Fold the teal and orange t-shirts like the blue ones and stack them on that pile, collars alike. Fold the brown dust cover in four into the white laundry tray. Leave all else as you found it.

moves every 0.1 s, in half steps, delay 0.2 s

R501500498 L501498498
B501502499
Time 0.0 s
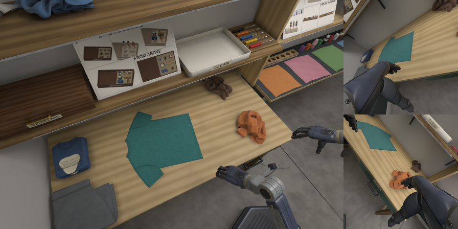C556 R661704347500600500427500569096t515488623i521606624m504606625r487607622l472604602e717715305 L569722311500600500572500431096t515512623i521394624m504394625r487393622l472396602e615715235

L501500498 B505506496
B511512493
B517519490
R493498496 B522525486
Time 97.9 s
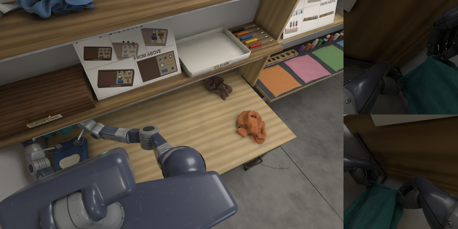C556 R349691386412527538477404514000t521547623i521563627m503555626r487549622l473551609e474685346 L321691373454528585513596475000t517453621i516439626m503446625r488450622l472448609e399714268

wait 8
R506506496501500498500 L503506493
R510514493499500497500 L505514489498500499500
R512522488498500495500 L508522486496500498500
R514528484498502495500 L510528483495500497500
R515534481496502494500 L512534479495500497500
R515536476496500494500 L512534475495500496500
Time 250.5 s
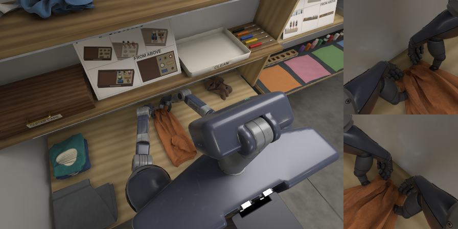C556 R485757439483598486432499573040t515519624i521574625m504574625r487575622l472577609e564701370 L466757427521598506526500403040t515481624i522426625m504426625r488425622l473423609e464703321

Rt500505500i500496500m499496500r500494500l500495500 L502504492t500495500i500505500m500505500r500505500l500505500
R506506492i500496500m499496500l500495500 L502504490t500495500i500505500m500505500r500505500l500505500
R506506492t500505500i500496500m500496500r500494500l500495500 L502506490i500505500m500505500r500505500l500505500
R506506492t500505500i500495500m500496501r500494500l500495500 L502506490t500495500i500505500m500504500r500505500l500505500
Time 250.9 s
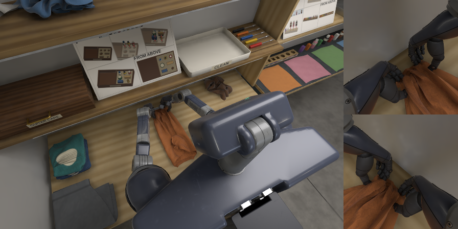C556 R485757438484598486432499573030t515524625i521569625m504569625r487568622l472571609e564702369 L466757427521598506526500403029t515477624i521432625m504432625r488432622l472430609e464703320

R506508492t500505500i500495500m500496501r500494500l500495500 L502506490t500495500i500505500m500504501r500505500l500505500
R504508491t500505500i500495500m500496501r500494500l500495500 L504506491t500495500i500506500m500504501r500505500l500505500
R504508491t499506500i500495500m500495500r500494500l500495500 L504508491t499494500i500506500m500505500r500505500l500505500
R506508492t499506500i500495500m500495500r500494500l500495500 Lt499494500i500506500m500505500r500505500l500505500
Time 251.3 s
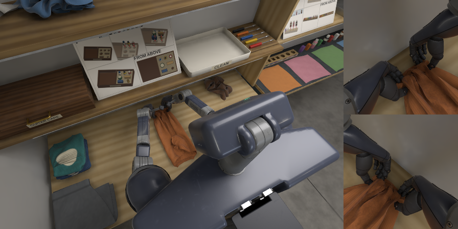C556 R486757437483598486432499573020t516529625i521564625m504564625r487560622l472564609e565703368 L466757425521598506526500403018t516471625i521437626m504438625r488438622l472437609e465704319

R506508492t500506499i500494500m500495500r500494500l500495500 L502508490t500493499i500507499m500505500r500505500l500505500
R506508492t500507499i500494500m500495500r500494500l500495500 L502508490t500492499i500508499m500505500r500505500l500505500
R506508492t499507499i500493499m500495500r500494499l500495500 L502510490t500492499i500508499m500505500r500505500l500505500
Ri500492499m500495500l500495500 L502508490t500498499m500505500r500505500l501506500
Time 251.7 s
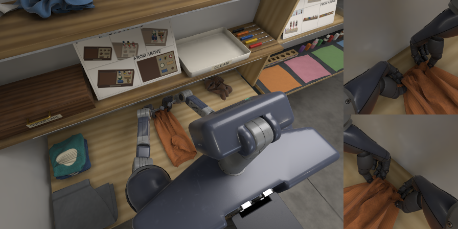C556 R487757436483598486432499573010t516534625i521558626m504559625r487553622l472557609e566703367 L467757425521597506526500403008t515467625i521443626m504444625r488444622l472443609e465705318

Rt499502500i500492499m500500499l501495500 Lt500495499i499505499m500501500r500506500l501505500
Rt500505499i499496499m500499500r500501500l501497500 Lt501480493i498512495m500504497
R503508495t501520494i499489496m500494498r500500501 L503510495t503465486i498518492m500508496
Rt503533485i498483492m501490496l500499500 Lt505458479i498523489m501511495
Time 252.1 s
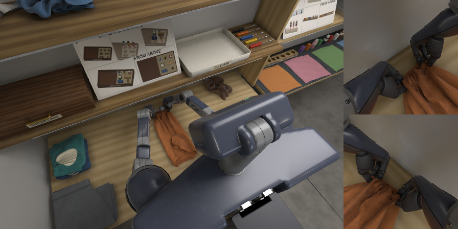C556 R487757436483598486432499573006t516535625i522555627m504556626r487547621l472552609e566704367 L467757424521597506526501403005t515467625i522447627m504447626r488450622l472449609e465705317

Rt505542478i498478489m501488495r500499500
Rt505542478i497478489m501489495
Lt505461479
Lm499511494
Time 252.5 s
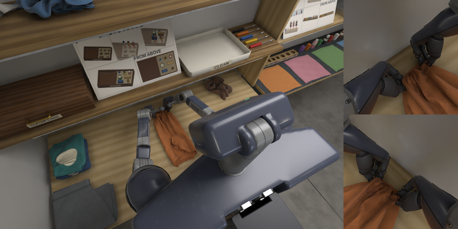C556 R487757436483598486432499573002t516536625i522552626m505554625r487547622l472549609e566704367 L467757424521597506526500403001t515463625i521446627m505447626r488453622l473451609e465705317

hold
hold
Li497525488
R503504495500500500500 L501504494500500500500
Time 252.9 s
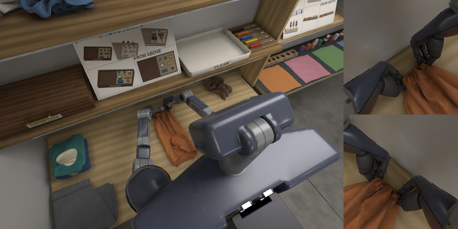C556 R487757436484598486432499573002t516537625i522554627m505554625r487547622l472549609e566704367 L467757424521597506526500403001t515463625i521446627m504447625r488453622l473451609e465705317

R506496492502500501500 L500496491
R508484488503500504500t504541478m500488494 L501486487502500501500
R511472485505500504500 L501472483505500503500
R513464482507500503500i497475488 L502462477507498503500t504468485i497521491m501509496
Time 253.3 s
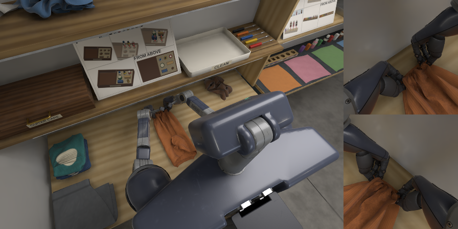C556 R488756435483598486432498573002t516538625i522554627m505554626r487547622l472549609e567705366 L467757423521598506526501403001t515463625i522446627m503446625r488453622l473451609e465706316

R515462476507500503500 L504460473509500504500t503475490i498516494m501507497
R517464473508500506500 L507462470511500505500t502478491i498515494
R520468472509498509500 L509466467512500503500t502479492i497514494m501507497
R522472468509498509500 L511470463512500503500t502477491i497514494
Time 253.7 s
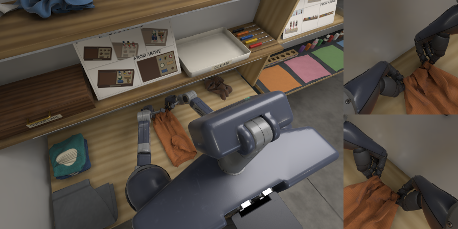C556 R491748431480598492432492573002t516538625i522554627m505555626r487547622l472549609e571709360 L467749418518597513526508404001t515463625i523447627m503446626r488453622l473451609e466709310

R523472464509500509500 L512472459512500503500t503473489i498517493m501508496
R522474462509500509500 L516476457512500503500t503475490i499517493
R523476460509500509500 L514478456512500503500t502477491i497515494
R523480460507500508500 L516478457512500503500t501478492i494512495m500507497
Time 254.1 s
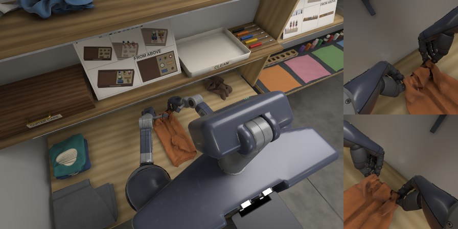C556 R495743425474596498432483572002t516538625i522555627m505555626r487547622l472549609e576713350 L469743412516597520526516405002t515463625i523446627m504446626r488453622l473451609e470714299

R522482462507500508500 L518480457512500503500t502479492
R520484461507500508500 L518484457510500502500t502479492
R523484460506500505500 L516484457508500502500
R523484460506498505500 L517484455508500502500
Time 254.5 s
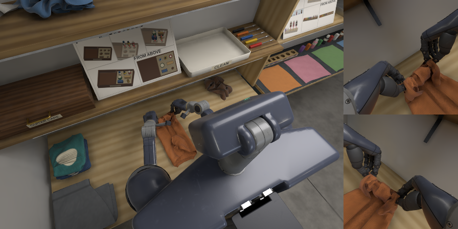C556 R500738416467594505434473571002t516538625i522555627m505555626r487547622l472549609e579717337 L473738402513594530526526407002t514463625i521447626m504446626r488453622l473451609e477717288

R521486459506498505500 L519486456508500502500i499514495
R521490459506500505500 L519488458507500503500
R520492461505500504500 L517492459507500503500
R517492468505500504500 L516494466506502501500
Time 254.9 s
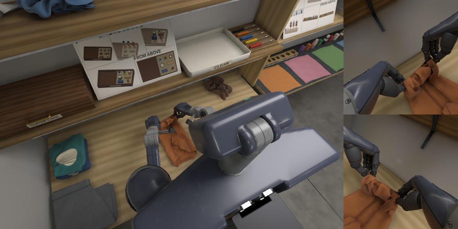C556 R505735408463592509435467569002t516539625i522555627m505555626r487547622l472549609e581718325 L477735393512592536525532409002t514463625i522447627m504446626r488453622l473451609e484718277

R513494477503500504500 L512496475504502502500t503477491i498514494m501508496
R509498486501500503500 L508498484504500502500t503479493i498513495m501507497
hold
hold
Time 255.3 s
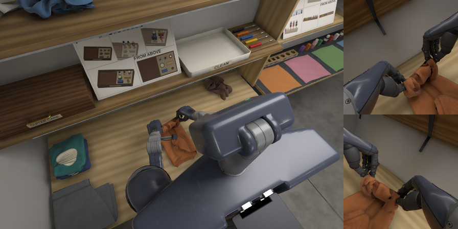C556 R508733402460591512437463568002t516539625i522555627m505555626r487547622l472549609e581717314 L480733386511591540524537410001t515463625i523447626m504446626r488453622l473451609e489716268

R501498498 Lt502479492
hold
Lm500508496
hold
hold
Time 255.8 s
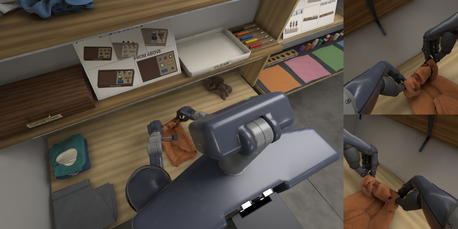C556 R508733402460591512437463568002t516539625i522555627m505555626r487547622l472549609e581717313 L480733386511591541524537410001t515462625i523446627m504445627r488453622l473451609e490716267

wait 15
R504500491 L504498491
R508500482 L508498482
R513498473 L515500474
R515500463 L518500466
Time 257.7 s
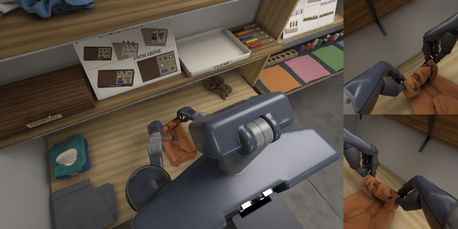C556 R509734400460591512437463568002t516539625i522555627m505555626r487547622l472549609e581716312 L481733385511591541524537410001t515462625i523446627m503445626r488453622l473451609e491716266

R517500459 L520500461
R519502458 L521500459
R519504458503500499500 L523504460
R519506458 L523506460
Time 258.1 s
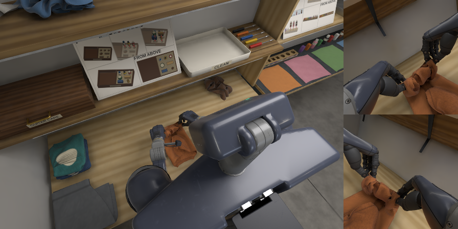C556 R512734393460591512437463568002t516539625i522555627m505555626r487547622l472549609e582714303 L485734378510591541524537410001t515462625i523446627m503445626r488453622l473451609e495714259

R519506458e498476448 L521506459498502499500e528476460
R519508458498500499500 L520508461e527476462
R519514460 L520512463498500499500e521476464
R518520462496498498500 L520520463496500498500e517474464
